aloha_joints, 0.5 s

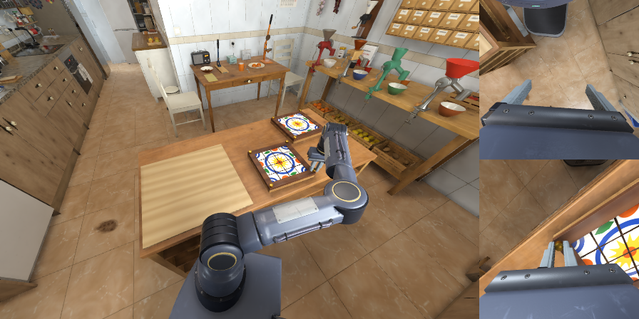R joints -18 -69 -78 61 -74 90 -9, -276 -644 61, 0 0 -100, 100 4 0, 16. L joints -22 10 -1 83 -19 94 21, 404 184 324, 0 0 -100, 0 100 0, 110. Torso joints 513. Base. Head -79 47. Camera -15 -79 667, 13 -67 -73, -98 -20 0
[-0.384, 0.173, -0.017, 1.452, -0.323, 1.644, 0.364, 1.00, -0.313, -1.206, -1.363, 1.057, -1.298, 1.574, -0.155, 0.15, 0.513, 0.000, 0.000, 0.000, -1.373, 0.820]

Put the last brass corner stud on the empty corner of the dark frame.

[-0.384, 0.173, -0.017, 1.452, -0.323, 1.644, 0.364, 1.00, -0.318, -1.210, -1.369, 1.055, -1.300, 1.570, -0.157, 0.28, 0.513, 0.000, 0.000, 0.000, -1.373, 0.820]
